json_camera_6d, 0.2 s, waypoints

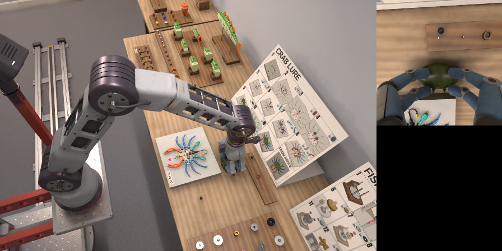R 151 134 1028, -1 57 82, 27 79 -55, 32, tips 19 -24 130, 18 24 130, -18 24 130, -18 -24 130. Camera 929, 1 -58 -82
{"arm": {"position": [0.151, 0.134, 1.028], "rotation": [0.962, -0.222, 0.162, 0.275, 0.788, -0.551], "gripper": 0.032, "thumb": [0.019, -0.024, 0.130], "index": [0.018, 0.024, 0.130], "middle": [-0.018, 0.024, 0.130], "ring": [-0.018, -0.024, 0.130]}}

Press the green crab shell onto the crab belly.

{"arm": {"position": [0.151, 0.133, 1.028], "rotation": [0.962, -0.216, 0.170, 0.274, 0.789, -0.549], "gripper": 0.032, "thumb": [0.019, -0.024, 0.130], "index": [0.018, 0.023, 0.131], "middle": [-0.018, 0.023, 0.131], "ring": [-0.018, -0.024, 0.130]}}
